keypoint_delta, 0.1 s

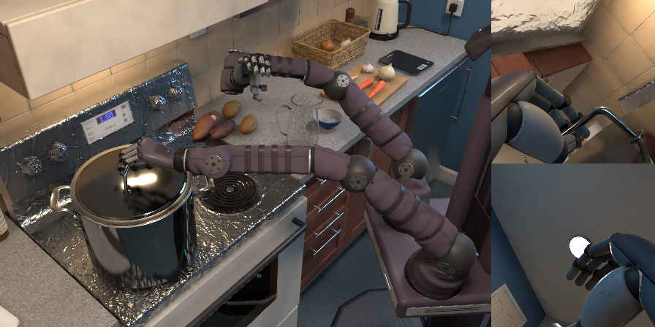R 37 688 1258, 23 1 -97, 23 -97 5, 60, tips 15 4 139, 21 79 140, 4 80 141, -13 80 136, -28 83 120. L -323 816 1059, -80 60 9, 59 80 -8, 0, tips 14 -45 137, 22 -44 141, 4 -42 139, -12 -42 136, -28 -50 121. Camera 1130, -1 61 79, 100 1 0

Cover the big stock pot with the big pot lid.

R500500500502495500500504500t500500500i501500500m500500500r500500500l500500500 L501500496501500500501501500t506468482i494524486m501508496r500500500l500503499
